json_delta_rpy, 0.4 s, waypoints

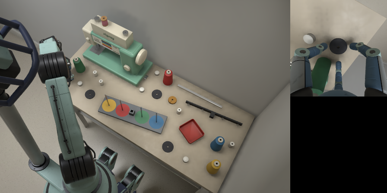R 311 458 34, 1 -1 -100, 12 99 -1, 66, tips 0 -41 146, 35 20 147, -35 20 147. Base. Camera -53 -358 1230, 36 28 -89, 56 -83 -3

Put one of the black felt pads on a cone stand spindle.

{"arm": {"position": {"x": -3.6, "y": -2.7, "z": -17.8}, "rotation": {"roll": 0.1, "pitch": -0.1, "yaw": 0.0}, "thumb": {"thumb_x": 0.0, "thumb_y": -0.4, "thumb_z": 0.2}, "index": {"index_x": -0.2, "index_y": 0.4, "index_z": 0.1}, "middle": {"middle_x": 0.2, "middle_y": 0.2, "middle_z": 0.0}}, "base": {"forward": 0.0, "left": 0.1, "turn_left": 0.0}}
